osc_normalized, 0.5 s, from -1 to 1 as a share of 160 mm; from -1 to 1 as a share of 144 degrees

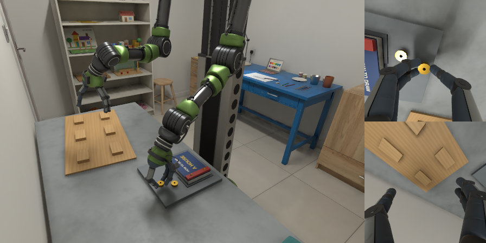R 579 -174 223, 19 5 -98, -47 88 -5, 122, tips 0 -70 146, 12 69 147, -12 69 147. L 565 244 54, 0 0 -100, 100 -10 1, 18, tips 0 18 145, 12 -17 146, -12 -18 147. Base. Camera 957 701 611, -65 -60 -46, -69 73 2

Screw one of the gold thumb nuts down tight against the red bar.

[0.000, 0.000, 0.000, 0.000, 0.000, 0.000, -0.93, 0.000, 0.000, 0.000, 0.000, 0.000, 0.000, 0.000, 0.000, 0.000, -0.547, 0.166, 0.099, 0.000, 0.000, 0.049, 0.98, 0.000, -0.008, 0.000, 0.000, 0.006, 0.002, 0.000, 0.007, 0.000, 0.000, 0.000, 0.000]
